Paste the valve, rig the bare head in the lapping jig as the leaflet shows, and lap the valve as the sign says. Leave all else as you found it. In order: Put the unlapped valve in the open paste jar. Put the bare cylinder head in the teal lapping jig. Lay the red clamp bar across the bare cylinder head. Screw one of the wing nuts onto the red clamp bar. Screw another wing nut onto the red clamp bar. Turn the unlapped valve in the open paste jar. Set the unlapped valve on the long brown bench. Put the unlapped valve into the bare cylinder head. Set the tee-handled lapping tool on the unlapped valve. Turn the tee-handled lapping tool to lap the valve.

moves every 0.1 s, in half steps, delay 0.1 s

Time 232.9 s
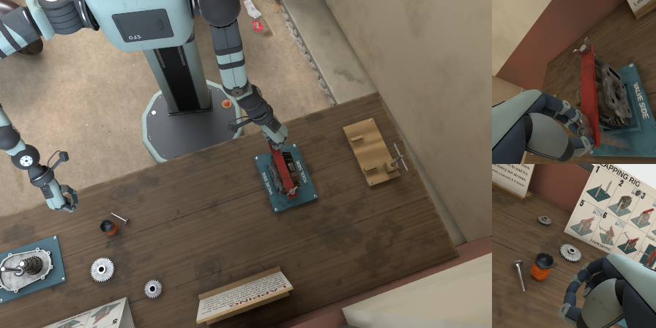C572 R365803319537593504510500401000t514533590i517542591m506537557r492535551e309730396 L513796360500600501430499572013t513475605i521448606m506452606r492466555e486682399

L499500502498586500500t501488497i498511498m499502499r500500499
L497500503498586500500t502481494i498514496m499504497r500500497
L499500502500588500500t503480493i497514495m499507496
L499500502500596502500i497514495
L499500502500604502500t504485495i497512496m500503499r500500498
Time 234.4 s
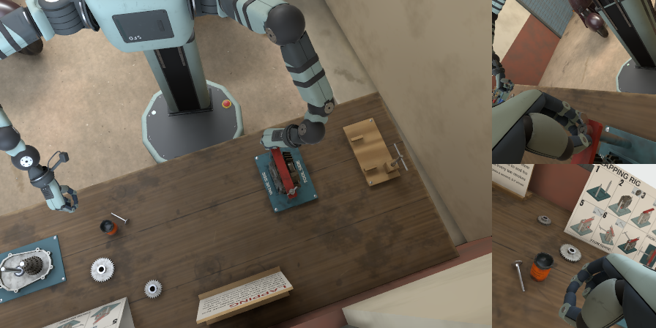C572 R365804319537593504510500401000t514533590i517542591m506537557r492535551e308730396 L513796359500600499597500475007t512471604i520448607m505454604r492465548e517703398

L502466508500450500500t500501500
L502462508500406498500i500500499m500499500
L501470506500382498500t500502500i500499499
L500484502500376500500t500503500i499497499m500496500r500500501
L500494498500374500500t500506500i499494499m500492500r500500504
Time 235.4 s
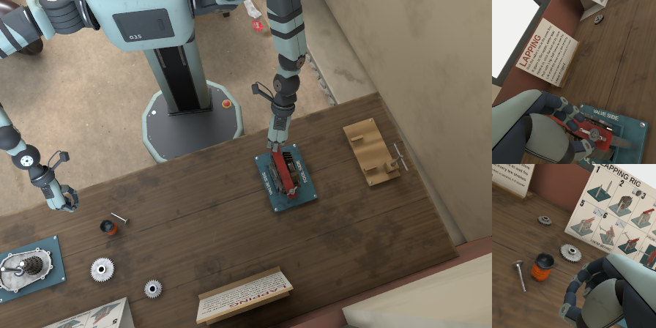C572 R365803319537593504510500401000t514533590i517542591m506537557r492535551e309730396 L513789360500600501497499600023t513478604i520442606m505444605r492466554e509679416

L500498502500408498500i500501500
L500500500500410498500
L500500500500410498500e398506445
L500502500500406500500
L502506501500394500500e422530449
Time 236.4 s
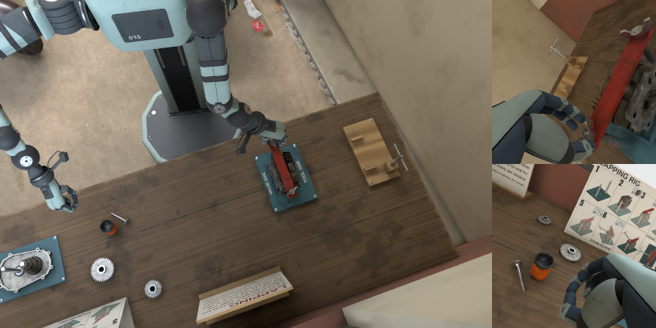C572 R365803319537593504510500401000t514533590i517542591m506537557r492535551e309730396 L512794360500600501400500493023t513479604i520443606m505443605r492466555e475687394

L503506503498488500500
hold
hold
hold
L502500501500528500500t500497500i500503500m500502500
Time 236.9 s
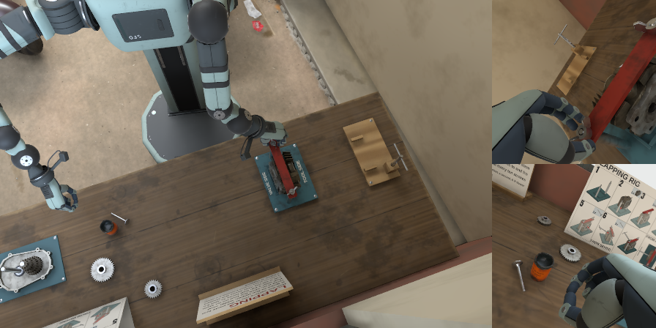C572 R365803319537593504510500401000t514533590i517542591m506537557r492535551e308730396 L512796360500600500401500484023t513479604i520443606m505443605r492466555e475689392

L503500503500560500500t500495500i500506500m500504500
L503500503500592502500t500495500i500506500m500504500
L503500505500610502500t500495500i500506500m500505500
L503500503500608502500t500499500i500502499m500505500e554476528
L500500502498596500500t499500500
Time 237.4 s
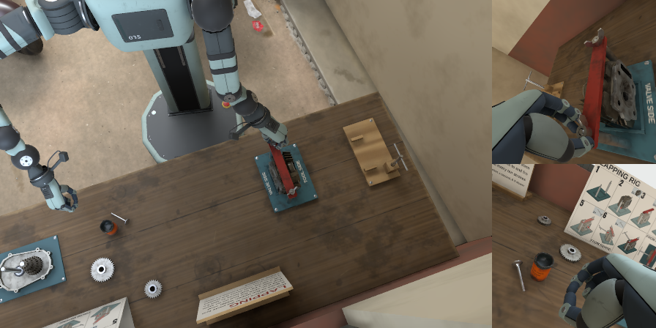C572 R365803319537593504510500401000t514533590i517542591m506537557r492535551e308730396 L513796361500600501418499558014t513474605i521447606m505449605r492466555e481683397

L500500500498590500500m500505500
L500500500500588500500m500505500
L500500502500586502500i500502500
L499500504500588502500t500495499m500500499
L499500504500594502500t501488497i499505499m500502498r500500499
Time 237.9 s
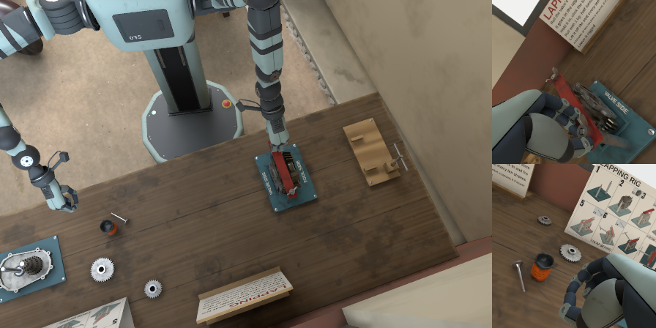C572 R365803319537593504510500401000t514533590i517542591m506537557r492535551e308730396 L513796360500600501474499597013t513476605i520447606m505453606r492466555e503682407

L497500503498602500500t501483495i498509497m500505497r500500497
L499500502498612500500t501484495i498510497m500507497
L498500500500620500500t501489497i499508497m500505498
L496498501500626500500t502489496i499508497r500500498
L497498503500626500500t501487495i499509497m500505497r500500498
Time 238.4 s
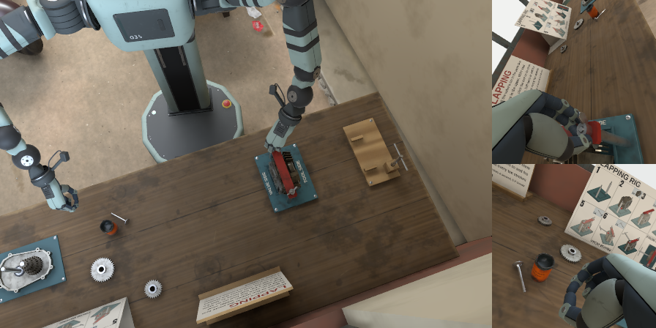C572 R366803319537593504510500401000t514533590i517542591m506537557r492535551e308730396 L513796360501600500565499576008t513472604i520448605m505454604r492466552e520689414

L497498505500622502500t501485494r500500498
L498498507500614502500r500500498
L499498506500598500500t500487496m500504498r500500498
L499496506500578500500t500492498i499506498m500503499
L500488508502544500500t500497499i500503499m500501499r500499500
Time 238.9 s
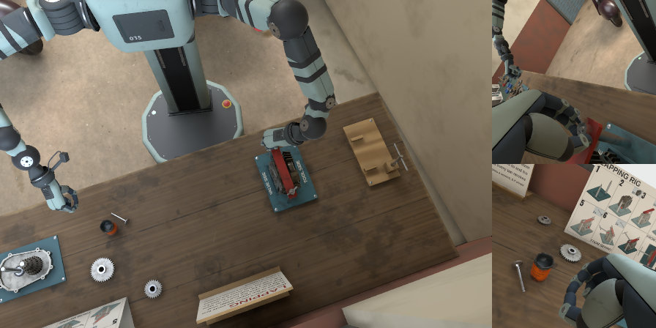C572 R365803319537593504510500401000t514533590i517542591m506537557r492535551e308730396 L513796359500600499599500487008t513471604i520448605m505454604r492466549e519701401

L502478508502508500500t500500499i500500499m500500499r500500501
L502466508500456498500t500500499i500499500m500500499
L502462508500408498500t500501500m500499500
L501470506500382500500i500499500
L500484502500376500500t500505501i500496500m500492501r500500503
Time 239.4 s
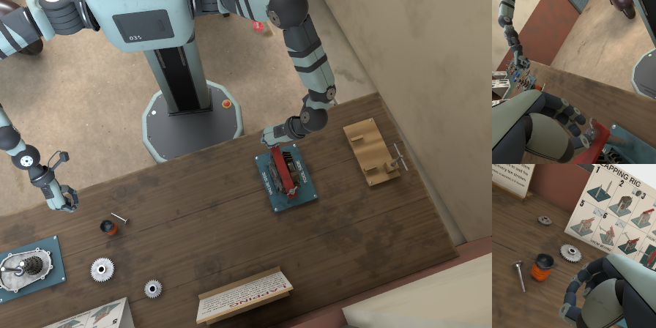C572 R365803319537593504510500401000t514533590i517542591m506537557r492535551e308730396 L513789360501600499596500526011t513473604i520446605m505453604r492466550e519693408

L500494500500374500500t500505501m500491501r500500504
L498498500500376500500t500505500r500500504
L499500502500376500500t500503500i500499500r500500503
L501498504501376498500m500498500
L501498504500386498500
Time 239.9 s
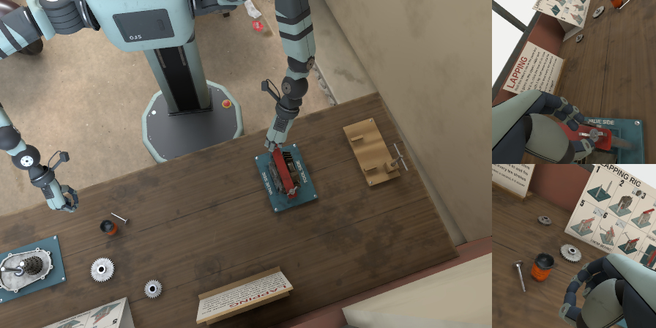C572 R365803319537593504510500401000t514533590i517542591m506537557r492535551e309730396 L513789360500600501529499596022t513478604i520443605m505444605r492466554e516683418

L500496502500400498500e422474466
L500498500500410498500r500500501
L500498500500410498500
L500502500500410498500
L500502500500406498500e409518450
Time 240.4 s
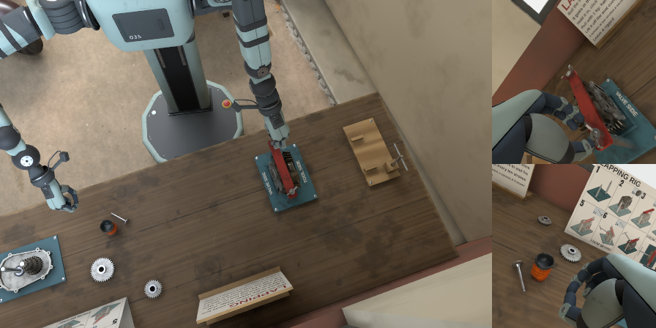C572 R365803319537593504510500401000t514533590i517542591m506537557r492535551e309730395 L513789361500600501446499584023t513478604i520443605m505443605r492466555e493676409

L500506502498396500500
L503512503498388500500
L503524503500390498500
L500530502500404498500
L500528502500436498500
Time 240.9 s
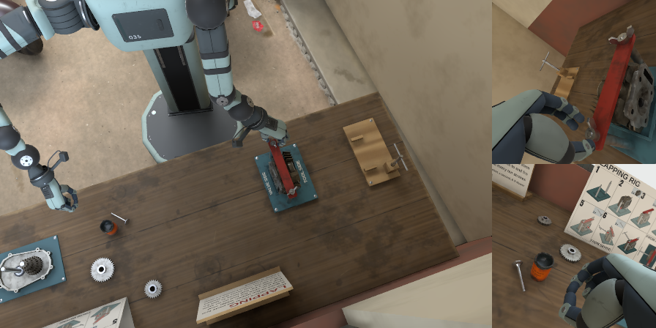C572 R365803319537593504510500401000t514533590i517542591m506537557r492535551e308730396 L513793361500600501400500508023t513478604i520443605m505443605r492466556e475684397

L502518501500472500500t500498500i500502500m500502500
L503508503500518500500t500495500i500505500m500505500
L503502505500556502500
L503498503500592502500t500496500i500505500m500505500
L503500503499610502500t500501500i500505500m500505500
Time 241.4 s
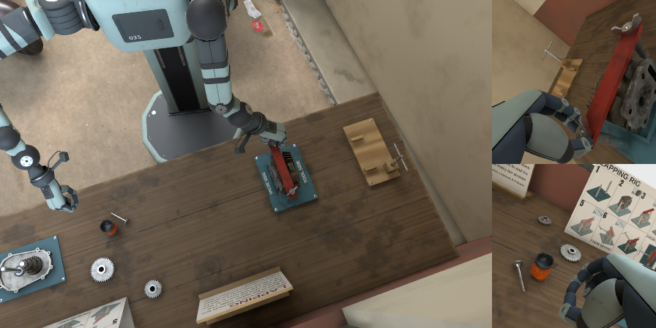C572 R365803319537593504510500401000t514533590i517542591m506537557r492535551e308730396 L513796360500600501401499514015t513475605i520447605m505447605r492466556e474688393

L502500501498608500500i500501500m500505500
L500500502499596502500m500505500e576480531
L500500500500590502500m500505500
L499500502500588500500t500496499i500504499m500501499
L499500502498586500500t500490498i499508498m500503498r500500498
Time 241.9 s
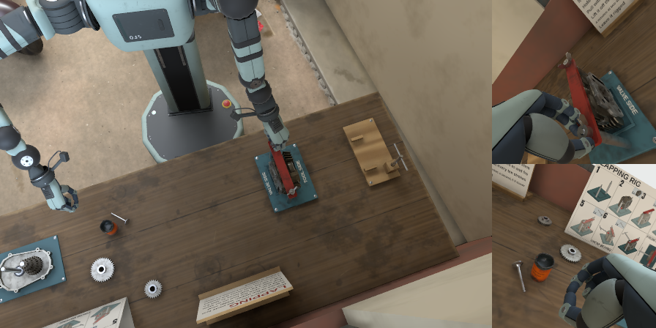C572 R365803319537593504510500401000t514533590i517542591m506537557r492535551e309730395 L513796360500600501448499586014t513476605i520447606m505453606r492466556e490681401

L499500504499588502500t501483495i499510497m499505496
L499500502500596502500t501483494i499511496m499507496r500500497
L499500502500604500500m499508497
L496500501500612500500t501488496i499509497m500504499r500500498
L496500501500620500500t501491498i498508498m500502500r500500498
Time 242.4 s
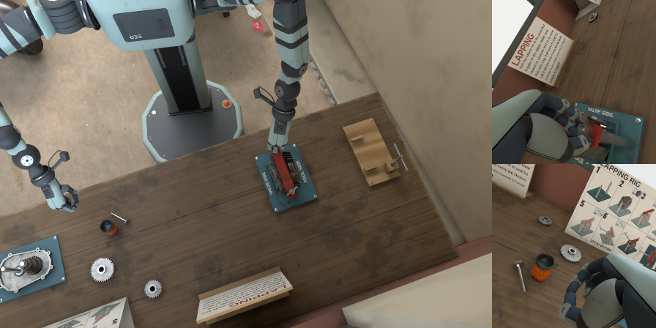C572 R366803319537593504510500401000t514533590i517542591m506537557r492535551e308730396 L513796360501600500529499596007t512471604i521449605m505456604r492466553e516685413

L497500503500626500500t501490497i498509498r500500498
L497500505500626502500t502488496i498509497m500502499r500500498
L497500505500620502500t502486495i498511496m500503498r500500498
L499500506500612500500t502485495m500504498r500500498
L499500506500596500500r500499498
